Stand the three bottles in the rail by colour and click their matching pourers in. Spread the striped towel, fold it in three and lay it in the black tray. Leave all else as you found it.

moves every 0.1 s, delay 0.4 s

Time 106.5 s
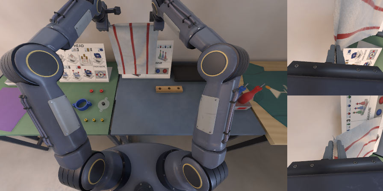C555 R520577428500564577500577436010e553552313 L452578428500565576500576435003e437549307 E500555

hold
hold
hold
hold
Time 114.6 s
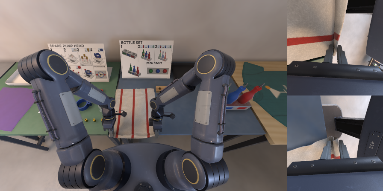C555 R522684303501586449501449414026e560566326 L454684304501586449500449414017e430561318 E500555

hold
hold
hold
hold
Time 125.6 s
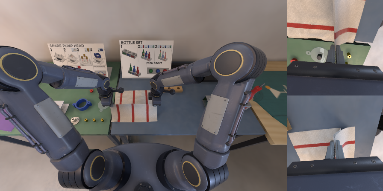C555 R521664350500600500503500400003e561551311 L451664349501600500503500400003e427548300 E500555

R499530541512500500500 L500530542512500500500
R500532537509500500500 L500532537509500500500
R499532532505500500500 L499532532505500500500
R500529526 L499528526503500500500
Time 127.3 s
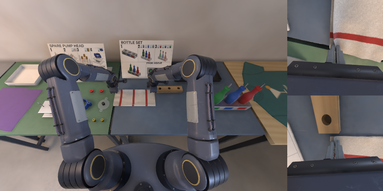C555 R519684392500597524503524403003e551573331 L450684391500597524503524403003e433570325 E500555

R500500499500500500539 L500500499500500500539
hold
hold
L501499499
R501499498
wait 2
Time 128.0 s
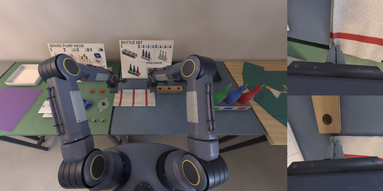C555 R519684393500597524503524403008e551573331 L450685391500597524503524403003e433570325 E500555

hold
R500495499 L500496498
R500485496 L500486495
R500476488498500500512 L501476488498500500513
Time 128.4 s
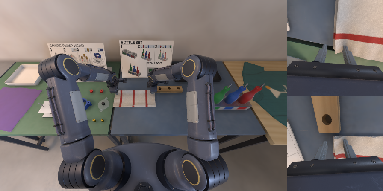C555 R519684392500597524503524403042e551573331 L450684391500597524503524403041e433570325 E500555

R501475473494500500500 L501474474494500500500
R502479460490500500500 L501479461490500500500
R502488452487500500500 L501488452487500500500e497484485
R501495453487500500500 L501494453487500500500
R501498461489500500500 L501497461489500500500
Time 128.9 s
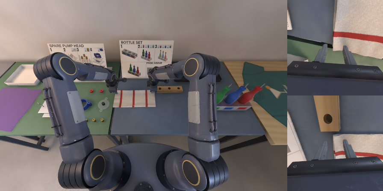C555 R519679391500597523503523403042e553569328 L450680388500597523503523403042e432566322 E500555

R501498471492500500500 L501498471491500500500
R501499486496500500500 L501499486
R500500494 L500500495
hold
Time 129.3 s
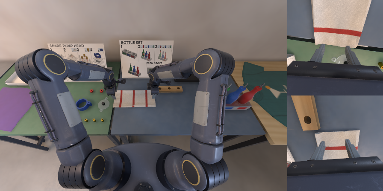C555 R520673374500600508503508400054e557563324 L450674372500600508503508400055e430559316 E500555

hold
hold
hold
L501498500
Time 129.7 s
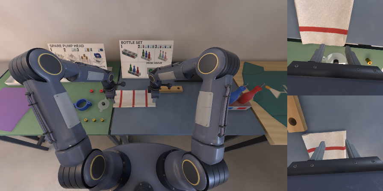C555 R520673366500600501503501400054e558561322 L450673364500600500503500400055e430558314 E500555

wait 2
L500499499
hold
R500500499500500500492 L500500498500500500492
R499509494502500500500 L501509493503500500500
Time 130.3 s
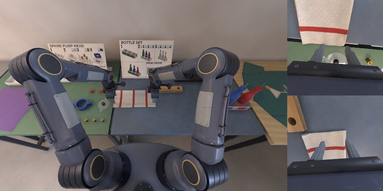C555 R520673366500600500503500400054e558561322 L450673364500600500503500400055e430558314 E500555

R498520487505500500500 L501520488505500500500
R498528485505500500500 L501528486505500500500
R499529489504500500500 L501529490504500500500
R500523495 L501523495
R501515497501500500460 L501515498501500500460
R500506500501500500460 L500506500501500500460
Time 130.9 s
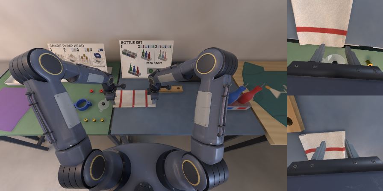C555 R520677364500600503503503400046e556561323 L450677362500600503503503400051e430558314 E500555

R500503501500500500490 L500503501500500500490
R501503503500500500491 L500503501499500500490
R501503504500500500495 L500503503500500500495
L500503502500500500494
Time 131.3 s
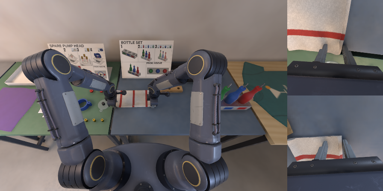C555 R519686361500600507503507400039e552564325 L451686360501600507503507400040e432561318 E500555

R501503501499500500491 L500503501500500500490
R501502500499500500490 L500503499499500500491
R501503498499500500493 L500503497499500500495
L500503498499500500494
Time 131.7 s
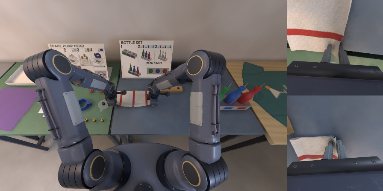C555 R519687363500600508503508400011e552565326 L451687361501600507503507400018e432562320 E500555

L500503498499500500493
R501501497 L500502497
R501499498500500500495 L500500497
L500499497
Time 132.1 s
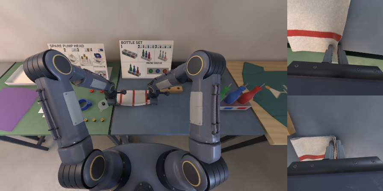C555 R519686364500600508503508400007e552565326 L451687362500600508503508400013e432562319 E500555

hold
hold
hold
hold
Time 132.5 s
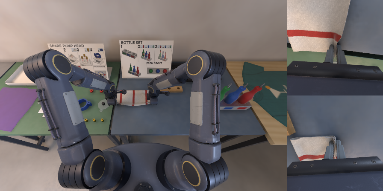C555 R519686363500600508503508400007e552565326 L451686362500600507503507400008e432562319 E500555

hold
R500486503501500500500 L500486503502500500500
R500471508502500500500 L500472508503500500500
R500457511504500501500 L501457512504500500500
R500451512504500500500 L501450513504500500500
R500446512505500500500 L500446512505500500500
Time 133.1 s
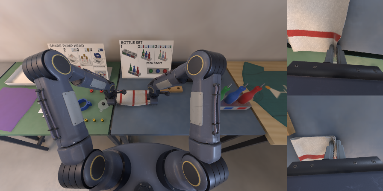C555 R519686363501600508503508400007e552565325 L451686361501600507503507400008e432562319 E500555

R500445511505500500500 L500445511505500500500
R501447507505500500500 L500446508505500501500
R500445506505501500500 L501444507505501501500
R500444504505501500500 L501444504505501500500
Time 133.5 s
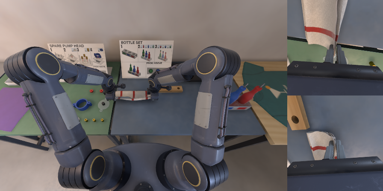C555 R519671367500599512503512401007e556557319 L451671366501599512503512401008e430554310 E500555

R500445502505500500500 L500446503504501500500
R501444502505500500500 L500444504505500500500
R501445502505501500500 L501444503505500500500
R501445503505501500500 L501444503505500500500
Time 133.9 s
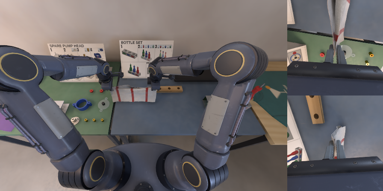C555 R519649371500598519502519402007e561549308 L450649370500598519502519402008e429546298 E500555

R500444503505500500500 L501445503504501500500
R500444502504500500500 L501445504504501500500
R501445502504501500500 L501445504505500500500
R501445502505501500500 L500445503505500500500
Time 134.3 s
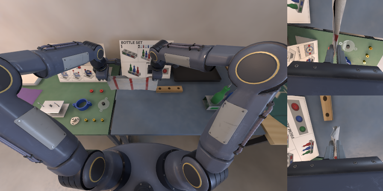C555 R519626372500597526502526403007e564543299 L451626371500597526502526403008e427541287 E500555

R500447502505500500500 L501447502505501501500
R501456501504500500500 L500455502504501501500
R500465501503500500500 L501464502503500500500
R501480500 L500481501
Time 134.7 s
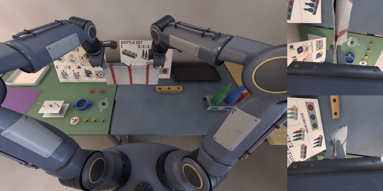C555 R519603374500595531501531405007e566540292 L451604373500595532501532405007e427539280 E500555

R500493500501500500500 L500494500501500500500
hold
hold
hold
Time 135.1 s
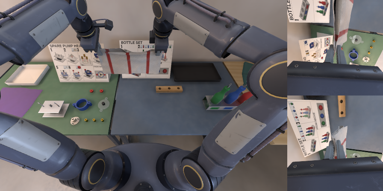C555 R519585375500593537501537407007e565539290 L451585375500593537500537407007e428538278 E500555

hold
hold
hold
hold
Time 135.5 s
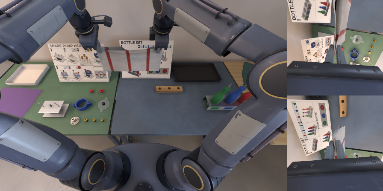C555 R519583375500593537501537407007e565539290 L451583375500593537500537407007e428538278 E500555

hold
hold
hold
hold
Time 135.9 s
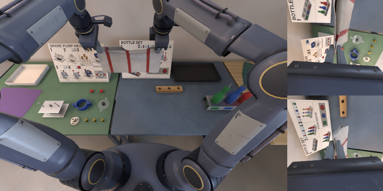C555 R519583375500593537501537407007e565539290 L451583375500593538500538407007e428538278 E500555

hold
hold
B500499500
B501494500
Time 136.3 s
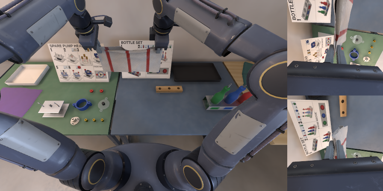C555 R519583375500593537501537407007e565539290 L451583375500593538500538407007e428538278 E500555

B502485500
B503475500
B504465500
B505457501
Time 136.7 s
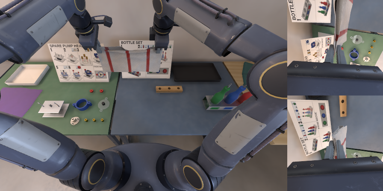C555 R519583375500593537501537407007e565539290 L451583375500593538500538407007e428538278 E500555

B506449501
B507442501
B508437500
B508431501
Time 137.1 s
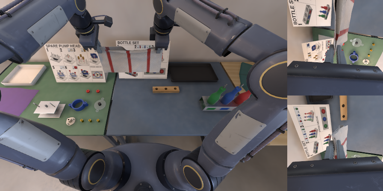C555 R520583375500593537501537407007e566539290 L451584375500593538500538407007e429538278 E500555

B508429501
B508428501
B509427500
L501499499 B509430500
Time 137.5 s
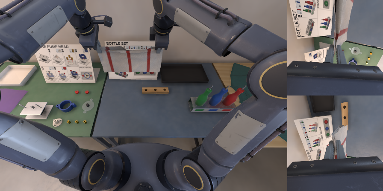C555 R520583375500593537501537407007e566539290 L451584375500593538500538407007e429538278 E500555

L500499499 B508432501
B507437501
B507441501
B506447500
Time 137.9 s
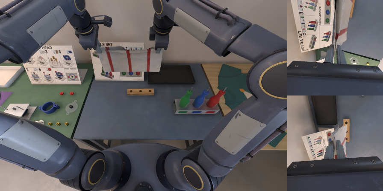C555 R519583375500593537501537407007e565539290 L451583375500593538500538407007e428538278 E500555

B505455500
B504464500
B503473500
B502482500
